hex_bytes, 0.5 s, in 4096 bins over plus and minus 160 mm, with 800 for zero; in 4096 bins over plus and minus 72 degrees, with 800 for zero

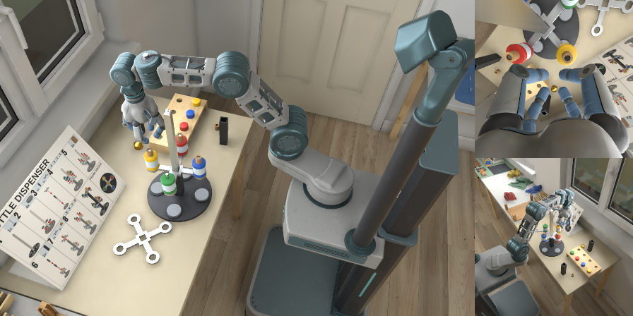R -264 1023 905, 8 100 1, -98 8 16, 34, tips 0 -26 157, 26 0 157, 0 26 157, -26 0 157. Base. Camera 1281, 2 78 62, 100 -2 0

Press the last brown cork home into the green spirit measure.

2957F795B7DC80C7D9CA4800800800800800800800800800800800800800800800
